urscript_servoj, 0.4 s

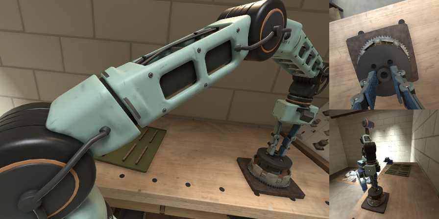R joints 23 57 -2 50 2 74 -56, 640 -264 1013, 0 1 -100, -53 85 1, 27. Torso joints 418. Base. Camera -5 -192 1320, 76 53 -36, 60 -80 8
servoj([0.3981, 0.9946, -0.0327, 0.8640, 0.0367, 1.2875, -0.9824])
rq_move(204)
set_torso([0.418])
set_base([0.000, 0.000, 0.0000])

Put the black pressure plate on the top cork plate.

servoj([0.3985, 1.0088, -0.0315, 0.8829, 0.0365, 1.2540, -0.9827])
rq_move(225)
